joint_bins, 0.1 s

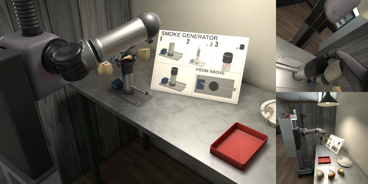R joints 107 29 61 81 145 84 70, 451 -50 1013, 0 0 -100, -85 53 0, 50, tips 13 9 104, 20 72 105, 5 71 105, -8 34 49. Torso joints 832. Base. Camera -402 -821 1563, 65 55 -52, 62 -79 -5

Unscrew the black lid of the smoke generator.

127 118 129 124 116 144 98 112 128 128 128 128 128 128 128 128 128 128 128 128 128 128 128 128
